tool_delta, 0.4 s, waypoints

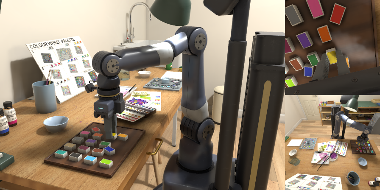R -102 367 719, 1 100 0, 33 -1 94, 19. Base. Camera 402, 0 32 95, 100 1 0

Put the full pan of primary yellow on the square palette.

R520564458500500499491 B500500499
